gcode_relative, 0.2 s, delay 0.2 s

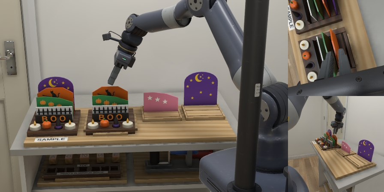R 620 295 166, 13 42 -90, 95 -31 0, 13. Camera -976 774 708, 88 -33 -34, -36 -93 -1

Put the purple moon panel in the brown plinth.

G91 G1 X-4.3 Y-45.8 Z5.8 A0.0 B0.0 C0.0 S22.8
